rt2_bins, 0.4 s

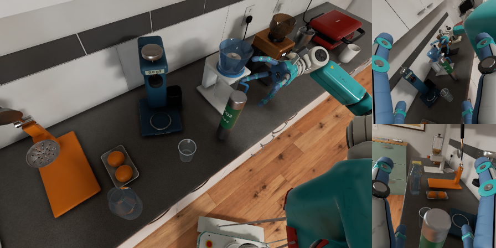R 221 -479 365, 82 57 -9, 42 -69 -58, 126, tips 0 -73 123, 72 0 123, 0 72 123, -72 0 123. L 324 103 558, -26 -96 -7, -95 24 18, 126, tips 0 73 123, 73 0 123, 0 -73 123, -73 0 123. Camera 393 -33 772, 5 -53 -85, -99 -16 5

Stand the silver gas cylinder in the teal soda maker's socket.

0 124 115 91 147 155 112 0 128 128 128 128 128 128 128 128 128 128 128 128 128 128 128 128 128 128 0 128 128 128 128 128 128 128 128 128 128 128 128
